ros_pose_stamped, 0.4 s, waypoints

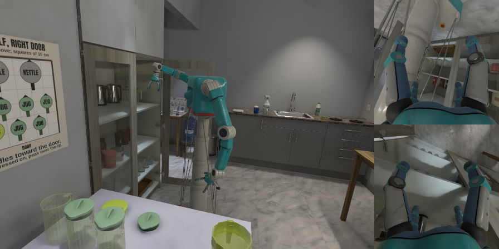R 422 -401 1327, 14 -2 -99, 75 66 10, 126, tips 0 -70 124, 70 0 123, 0 70 123, -69 0 124. L 19 281 686, 25 -68 -69, 18 73 -66, 126, tips 0 73 123, 73 0 123, 0 -73 123, -73 0 123. Base. Camera 367 1652 1476, -14 -96 -24, -99 13 4
right_pose: {position: {x: 0.4218, y: -0.4005, z: 1.3268}, orientation: {x: 0.412, y: 0.908, z: 0.021, w: 0.070}}
right_gripper: {position: 0.1259}
right_thumb: {thumb_x: 0.0000, thumb_y: -0.0696, thumb_z: 0.1237}
right_index: {index_x: 0.0698, index_y: 0.0000, index_z: 0.1232}
right_middle: {middle_x: 0.0000, middle_y: 0.0697, middle_z: 0.1229}
right_ring: {ring_x: -0.0695, ring_y: 0.0000, ring_z: 0.1237}
left_pose: {position: {x: 0.0192, y: 0.2812, z: 0.6859}, orientation: {x: 0.040, y: 0.919, z: -0.364, w: 0.149}}
left_gripper: {position: 0.1261}
left_thumb: {thumb_x: 0.0000, thumb_y: 0.0727, thumb_z: 0.1231}
left_index: {index_x: 0.0728, index_y: 0.0000, index_z: 0.1231}
left_middle: {middle_x: 0.0000, middle_y: -0.0728, middle_z: 0.1231}
left_ring: {ring_x: -0.0727, ring_y: 0.0000, ring_z: 0.1231}
base: {forward: 0.0000, left: 0.0000, turn_left: 0.000}

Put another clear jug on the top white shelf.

right_pose: {position: {x: 0.4220, y: -0.4007, z: 1.3261}, orientation: {x: 0.412, y: 0.908, z: 0.020, w: 0.069}}
right_index: {index_x: 0.0697, index_y: 0.0000, index_z: 0.1232}
right_middle: {middle_x: 0.0000, middle_y: 0.0698, middle_z: 0.1229}
right_ring: {ring_x: -0.0686, ring_y: 0.0000, ring_z: 0.1237}
left_pose: {position: {x: 0.0200, y: 0.2814, z: 0.6858}, orientation: {x: 0.039, y: 0.919, z: -0.364, w: 0.148}}
base: {forward: -0.0439, left: 0.0003, turn_left: 0.070}
